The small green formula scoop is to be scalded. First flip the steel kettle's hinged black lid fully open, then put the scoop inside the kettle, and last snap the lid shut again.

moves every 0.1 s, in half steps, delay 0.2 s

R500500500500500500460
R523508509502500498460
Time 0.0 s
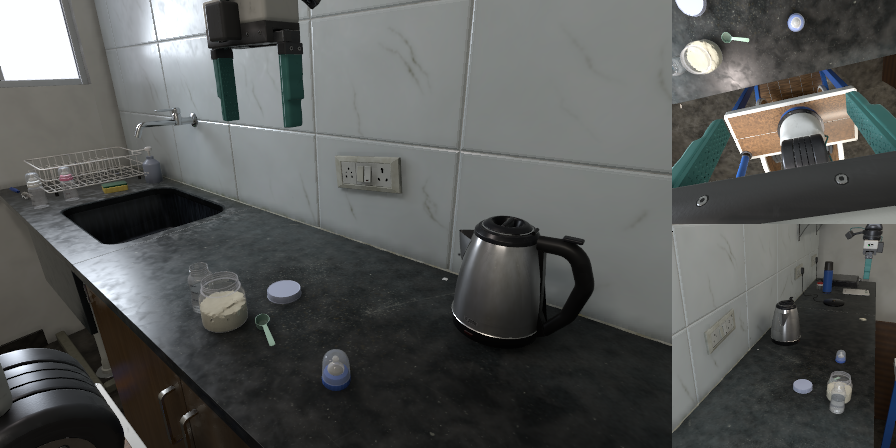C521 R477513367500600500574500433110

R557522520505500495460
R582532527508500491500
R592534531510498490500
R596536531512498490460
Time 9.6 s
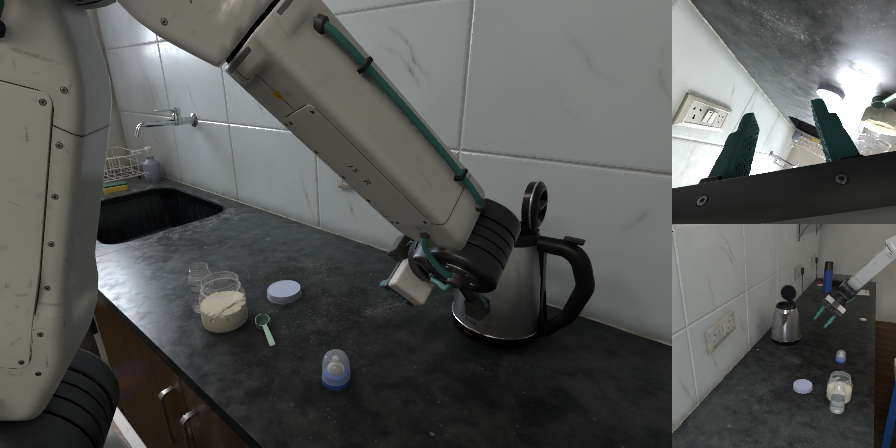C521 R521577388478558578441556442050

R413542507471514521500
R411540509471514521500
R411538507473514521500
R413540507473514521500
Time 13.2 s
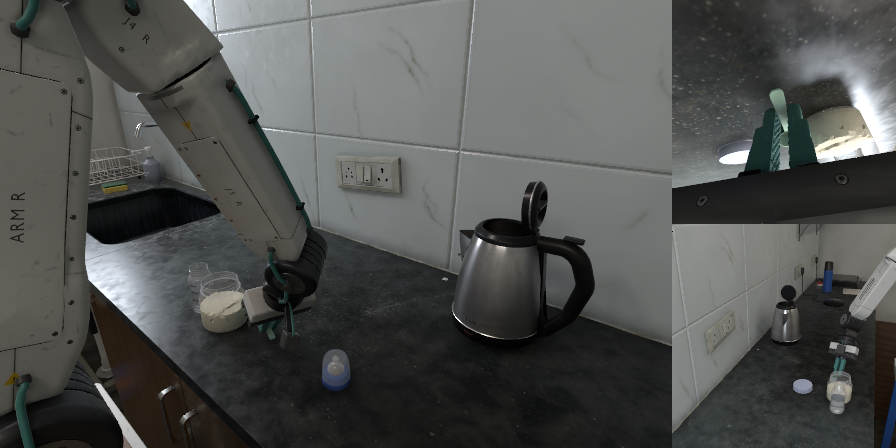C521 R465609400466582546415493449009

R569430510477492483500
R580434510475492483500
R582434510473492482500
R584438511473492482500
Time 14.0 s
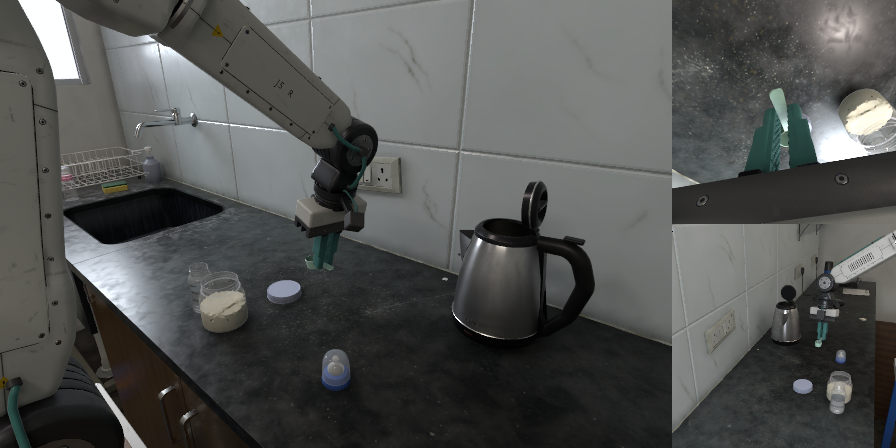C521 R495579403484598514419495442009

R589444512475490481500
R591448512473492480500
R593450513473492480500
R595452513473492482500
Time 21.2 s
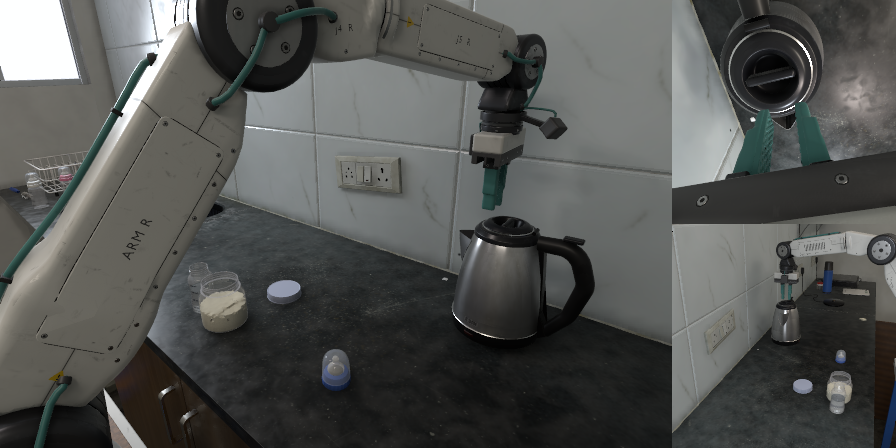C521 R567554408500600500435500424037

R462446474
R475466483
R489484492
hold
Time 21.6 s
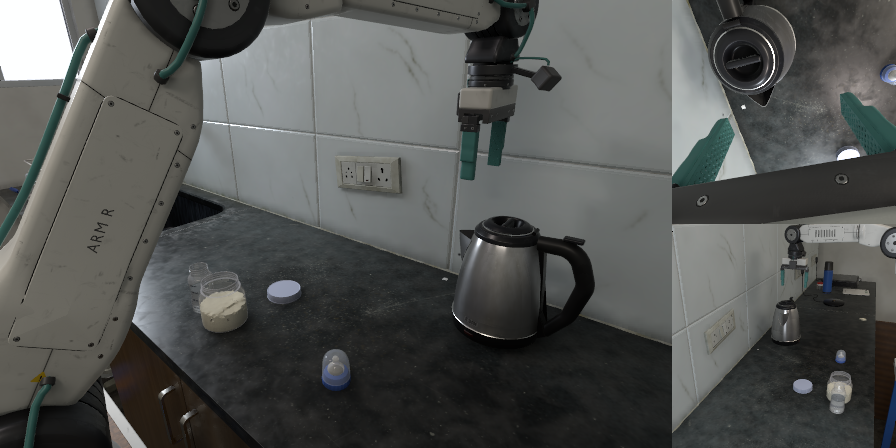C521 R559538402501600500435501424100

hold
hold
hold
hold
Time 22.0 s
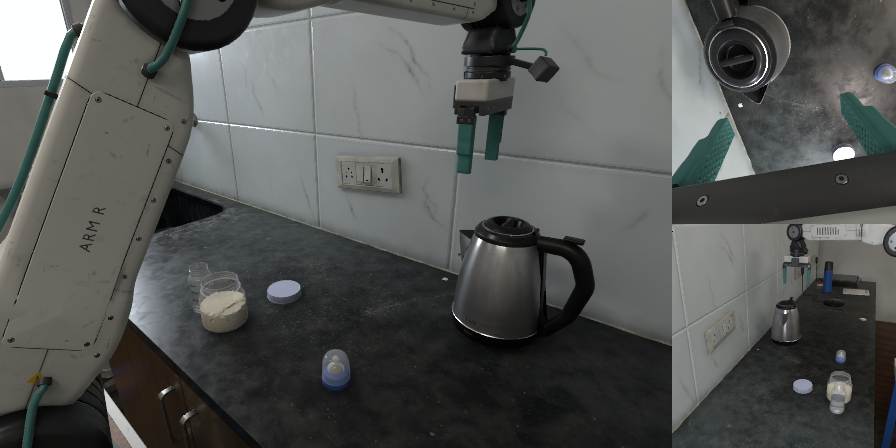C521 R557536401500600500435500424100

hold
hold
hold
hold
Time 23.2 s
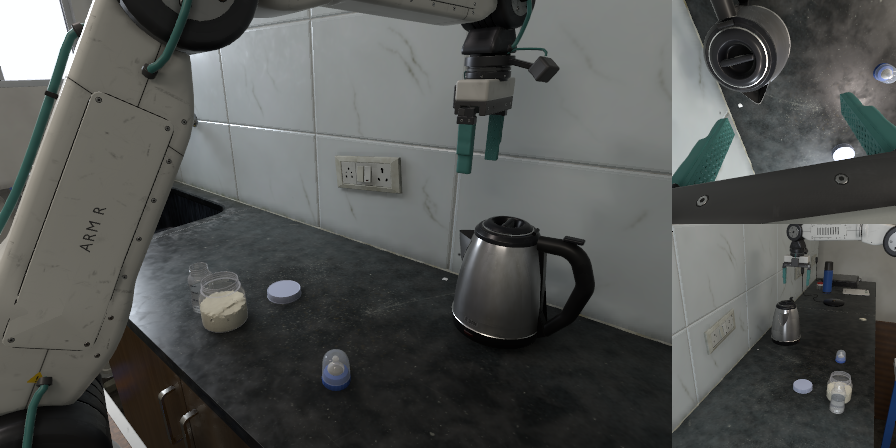C521 R557536401500600500435500424100

done
